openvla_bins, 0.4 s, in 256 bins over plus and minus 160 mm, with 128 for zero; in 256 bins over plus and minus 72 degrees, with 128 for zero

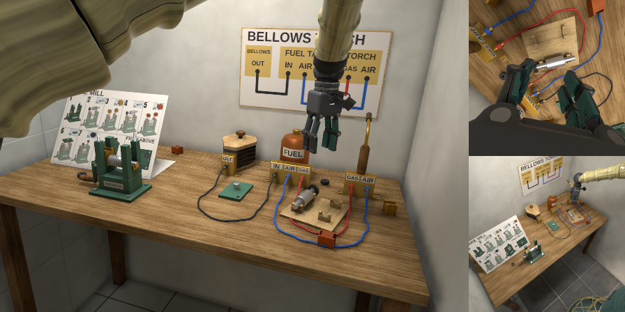R 236 -33 938, -3 94 34, -91 11 -40, 54. Base. Camera 474, 3 -94 -34

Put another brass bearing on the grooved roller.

213 161 128 128 163 141 123 128 128 128
